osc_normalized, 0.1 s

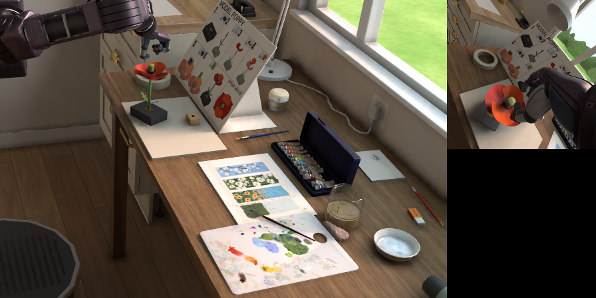R 468 -42 202, 0 6 -100, 87 50 3, 16, tips 14 19 91, 14 60 92, 6 37 62, -9 33 55, -18 33 50. Base. Camera -87 -1754 992, 37 78 -51, 92 -37 10

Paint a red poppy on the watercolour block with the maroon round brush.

[-0.001, 0.003, 0.004, 0.000, 0.000, 0.000, 0.59, 0.000, 0.000, 0.000, 0.000, 0.000, 0.000, 0.000, 0.000, 0.000, 0.000, 0.000, 0.000, 0.000, 0.000, 0.000, 0.000, 0.000, 0.000]
